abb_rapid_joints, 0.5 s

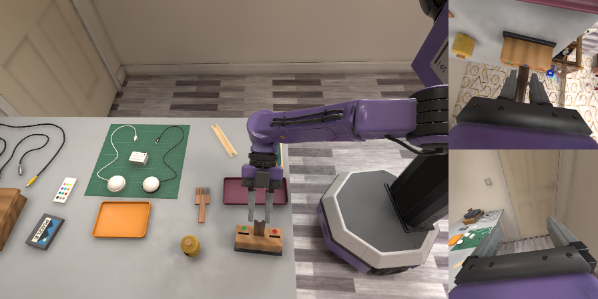R joints 149 -11 -63 140 -73 101 -167, 429 -507 331, 98 -18 -7, -18 -98 1, 94. L joints 110 -4 29 62 69 101 -80, 631 227 99, 16 78 -61, -98 19 -1, 29. Torso joints 711. Camera 684 481 765, 2 -57 -82, -99 7 -8
T_ROB_R: MoveAbsJ [149.3,-10.5,-62.5,140.0,-73.1,101.4,-166.8], vmax, fine, tool0;
T_ROB_R: g_MoveTo 94.0;
T_ROB_L: MoveAbsJ [109.6,-3.9,28.9,61.6,68.8,101.4,-79.8], vmax, fine, tool0;
T_ROB_L: g_MoveTo 28.8;
Set_torso [711.3];

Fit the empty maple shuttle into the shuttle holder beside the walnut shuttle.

T_ROB_R: MoveAbsJ [149.3,-10.5,-62.5,139.9,-73.2,101.4,-166.9], vmax, fine, tool0;
T_ROB_L: MoveAbsJ [110.4,1.8,42.2,60.3,76.9,97.2,-74.6], vmax, fine, tool0;
